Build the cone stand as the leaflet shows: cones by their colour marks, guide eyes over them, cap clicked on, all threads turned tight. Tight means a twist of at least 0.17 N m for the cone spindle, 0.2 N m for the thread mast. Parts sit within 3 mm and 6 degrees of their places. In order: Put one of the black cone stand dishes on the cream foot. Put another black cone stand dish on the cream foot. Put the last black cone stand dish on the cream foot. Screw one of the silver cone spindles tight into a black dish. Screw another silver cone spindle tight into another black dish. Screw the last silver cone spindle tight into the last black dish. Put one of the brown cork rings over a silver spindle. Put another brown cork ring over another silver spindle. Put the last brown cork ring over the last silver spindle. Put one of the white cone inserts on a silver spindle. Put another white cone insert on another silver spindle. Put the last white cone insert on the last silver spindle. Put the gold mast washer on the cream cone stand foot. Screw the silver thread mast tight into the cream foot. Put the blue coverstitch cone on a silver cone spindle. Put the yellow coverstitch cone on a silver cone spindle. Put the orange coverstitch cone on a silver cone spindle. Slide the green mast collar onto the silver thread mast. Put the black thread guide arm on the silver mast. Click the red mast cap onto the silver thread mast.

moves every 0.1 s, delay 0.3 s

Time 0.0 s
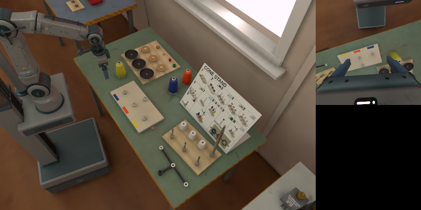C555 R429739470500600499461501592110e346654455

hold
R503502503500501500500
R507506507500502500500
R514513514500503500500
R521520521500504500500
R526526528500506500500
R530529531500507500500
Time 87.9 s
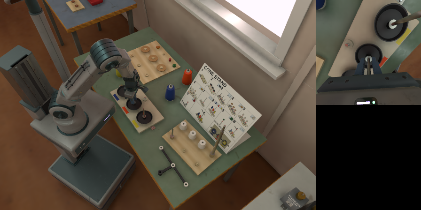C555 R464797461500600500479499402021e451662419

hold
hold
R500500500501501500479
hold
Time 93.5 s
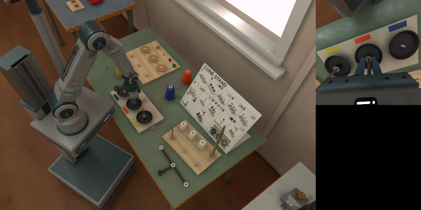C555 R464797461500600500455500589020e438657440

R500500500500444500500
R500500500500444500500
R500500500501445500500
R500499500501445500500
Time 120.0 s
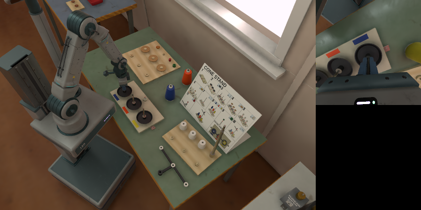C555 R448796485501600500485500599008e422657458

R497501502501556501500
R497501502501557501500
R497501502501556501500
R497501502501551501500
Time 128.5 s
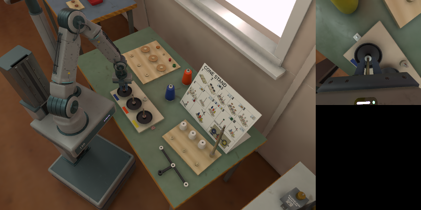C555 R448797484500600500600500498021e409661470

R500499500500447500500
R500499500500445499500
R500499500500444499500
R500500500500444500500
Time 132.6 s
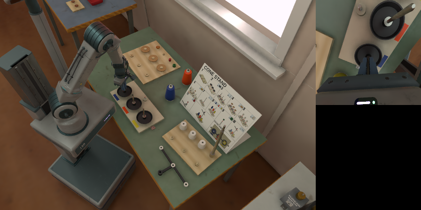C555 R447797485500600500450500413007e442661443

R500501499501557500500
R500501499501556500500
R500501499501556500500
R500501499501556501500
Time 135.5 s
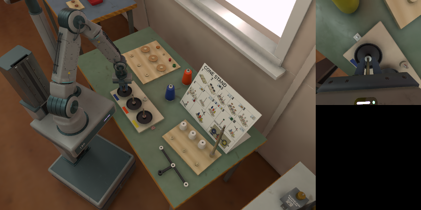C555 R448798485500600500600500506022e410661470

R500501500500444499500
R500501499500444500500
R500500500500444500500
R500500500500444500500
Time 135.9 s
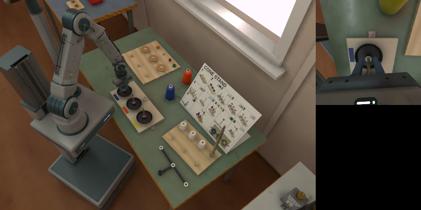C555 R448798485501600500569500572030e416659465

R500500500500444500500
R500501500500444499500
R500501500501444499500
R499501500500444500500
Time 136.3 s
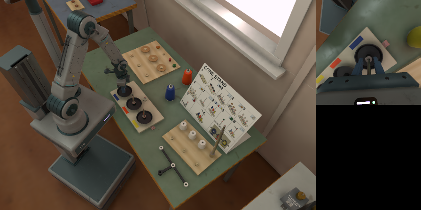C555 R448798485500600500494500600030e422658460

R500500500500445500500
R500500500500445500500
R500501499500444499500
R500501500500444499500
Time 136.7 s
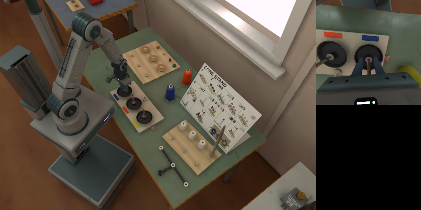C555 R448799485500600500422500563030e428659456

R500501500500444500500
R500500500500444500500
R500500500500444499500
R499501500500444499500
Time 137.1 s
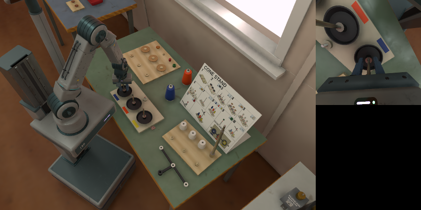C555 R448799485500600500401501486030e434660451

R500501500500444500500
R501501500500444500500
R500500500500445500500e514507488
R499501500500451499500
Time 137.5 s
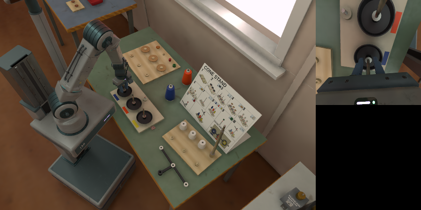C555 R447799485501600500443501418030e441661446

R500501500500459499500
R500502500500476500500
R500503500500491500500
R500503500500499500500
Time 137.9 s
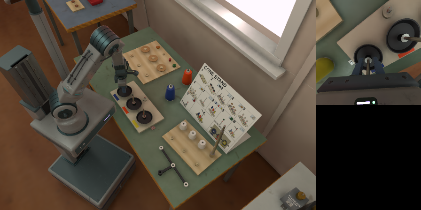C555 R447800485500600500518500402030e448664441

hold
hold
R500501500500501500469
hold
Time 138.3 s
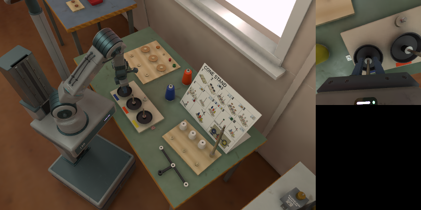C555 R447800485500600500540500408030e450666440

hold
hold
hold
hold
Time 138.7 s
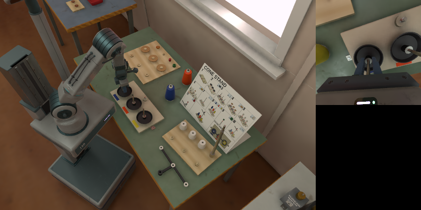C555 R447800486500600501539500408021e450666440

R500501500500515500500
R500501499500531500500
R500502499500545501500
R500502500500553501500
R499502500500557501500
R499502500500558501500
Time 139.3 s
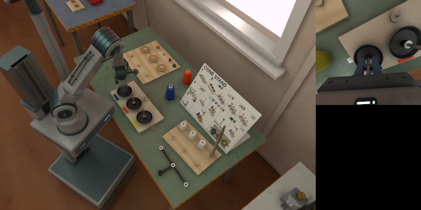C555 R447800485501600500520500402021e448665441

R499502500500558501500
R500502500500557501500
R500502500500557501500
R500502500501558501500
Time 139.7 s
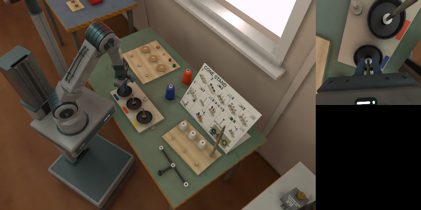C555 R448800485501600500444500417021e441662447

R500502500501558501500
R500502500500558501500
R500502500500558501500
R500502500501558501500
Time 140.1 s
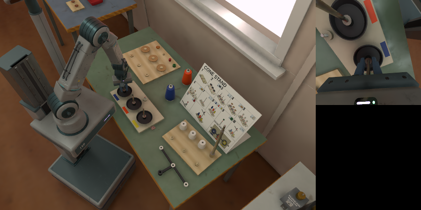C555 R448800485501600500401501484021e435661452

R500502500501557501500
R500502500500557501500
R500502500500558501500
R500502500500557501500
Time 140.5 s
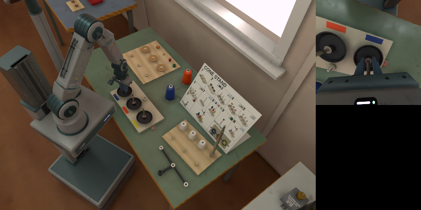C555 R447800485501600500422500562021e429660457

R500502500501550501500
R500502499501541501500
R500502499500530501500
R500502499500522501500
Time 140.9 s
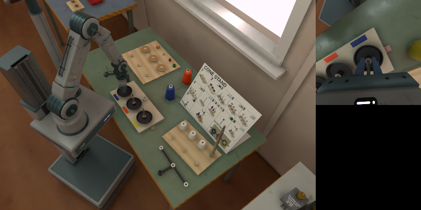C555 R448800485501600500492500600021e423660461

R500502499500518501500
R501502499500517500500
R501502499500517500500
R501502499500517501500
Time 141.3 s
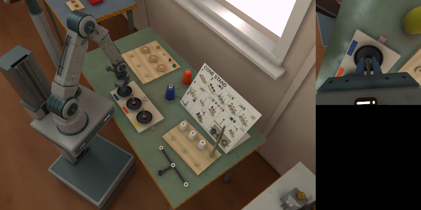C555 R448800485500600500537500593021e420660464

R501502498500517501500
R501502498500517501500
R501502498500517501500
R500502498500517501500
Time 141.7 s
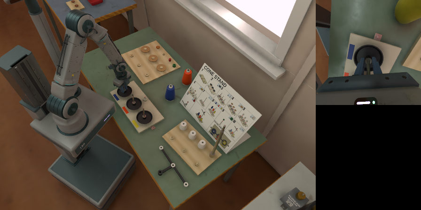C555 R448800485501600500558500582021e419660465

R500502498500518501500
R500502498500517500500
R500502498500513500500
R500502498500509500500
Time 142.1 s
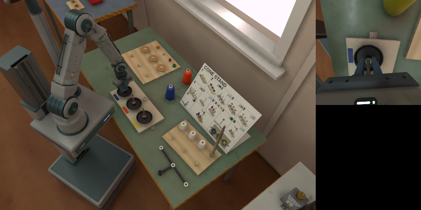C555 R448800485500600500575500567021e417661466

R500502499500507500500e497502504
R500502499500507500500
R500502499500507500500
R500502499500507500500
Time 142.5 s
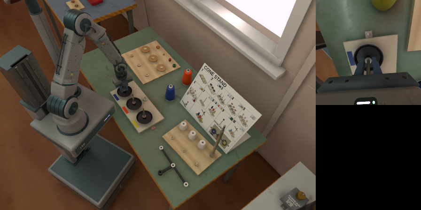C555 R448800485500600500585499552021e416661467

R500502499500511501500
R500502499500515501500
R500502499500516500500
R500502499500517500500
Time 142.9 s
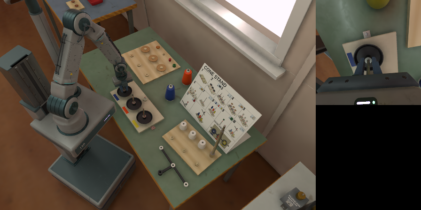C555 R448800485501600500589499545021e414661468

R500502500500517500500
R500502500500517500500
R500502500500518500500
R500500500500495500500
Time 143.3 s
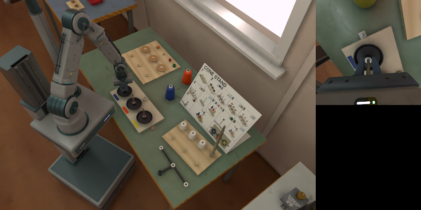C555 R448800485500600500597500525020e413662469

hold
hold
hold
hold
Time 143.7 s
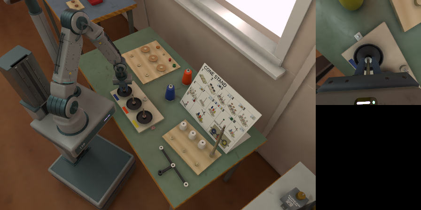C555 R448800485500600500599500513020e412662470

R500500500500504500500
R500500500500507500500
R500500500500506500500
hold
R500500500500502500500
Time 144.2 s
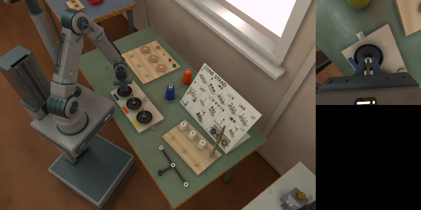C555 R448800485500600500599500517020e412662470

hold
R500500500500501500510
hold
hold
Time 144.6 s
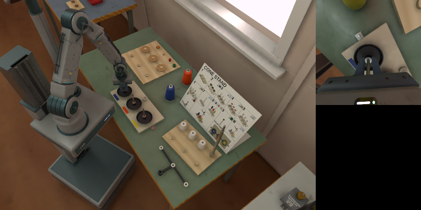C555 R448800485500600500599500512020e412662470

hold
R500499499
R500492499500501500500
R500484500500502500500
R500475500500502500500
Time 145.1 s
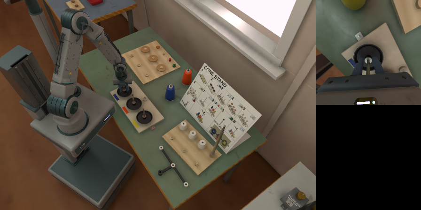C555 R448800485500600500599500511030e412662470

R501471502501502500500
R506475509502502500500
R512483518503501500500
R521491531504500501500
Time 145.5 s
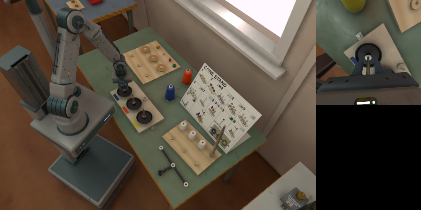C555 R448792485500600501600500509030e406657465

R526497541505500501500
R529501546506501501500
R527503548507501500500
R525503549507500500500
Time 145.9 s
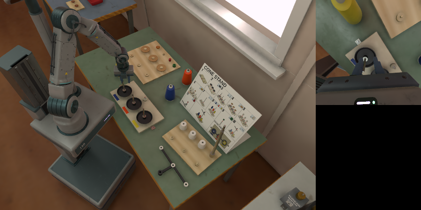C555 R453786492500600505600500507030e406657465

R523503551507500500540e514522519
R521503552508501500540e513523519
R518503553508501500540
R516503554507500500519
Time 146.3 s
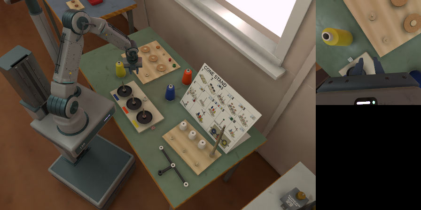C555 R464787512499599513600500507030e413665473

R514504554507500500500
R512504554508501500500
R510503555508501501500
R507502556507501501500
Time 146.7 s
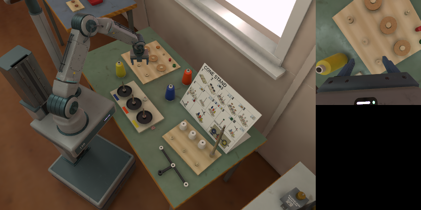C555 R472788535499597523600500506084e418675481

R505503556507501500500
R502504555507501500500
R500505553507500500500
R500508546507500500500
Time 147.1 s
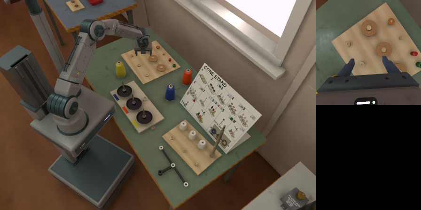C555 R477790558498595532600501505084e423688488

R499511537506501500500
R500512524505501500500
R500512513
R500507505
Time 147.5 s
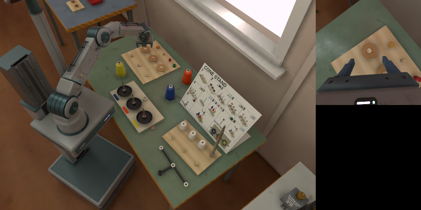C555 R477792580498592540600500505084e426703494

hold
R499500500
hold
R500501499
